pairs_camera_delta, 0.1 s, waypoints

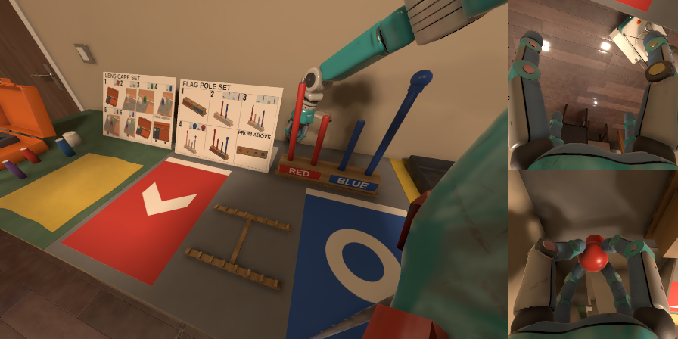R 160 -138 686, -19 66 72, -88 20 -42, 28, tips 0 -21 122, 20 0 123, 0 20 122, -21 0 122. L -444 -75 31, 0 78 63, 74 -42 52, 126, tips 0 73 123, 73 0 123, 0 -73 123, -73 0 123. Base. Head -42 39. Camera 1234, 0 -78 -63

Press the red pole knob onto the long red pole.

R: position x=-2 y=-55 z=-63 rotation rx=-2.2 ry=-0.9 rz=+4.4 grip=-15 thumb thumb_x=+0 thumb_y=+20 thumb_z=-12 index index_x=-31 index_y=+0 index_z=-19 middle middle_x=+0 middle_y=-31 middle_z=-19 ring ring_x=+30 ring_y=+0 ring_z=-19 | L: position x=+0 y=+0 z=+0 rotation rx=+0.0 ry=+0.1 rz=+0.1 | base forward=+0 left=+0 turn_left=+0.0 | head pan=+0.3 tilt=-0.1
